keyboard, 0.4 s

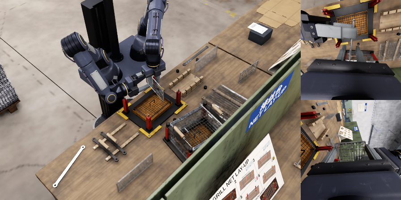R -57 1180 1196, 86 0 50, 0 -100 0, 90. L -24 1158 1151, 0 100 0, 86 0 51, 30. Base. Camera 1430, -3 75 66, 100 4 0

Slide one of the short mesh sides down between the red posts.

R> x10 L> x30
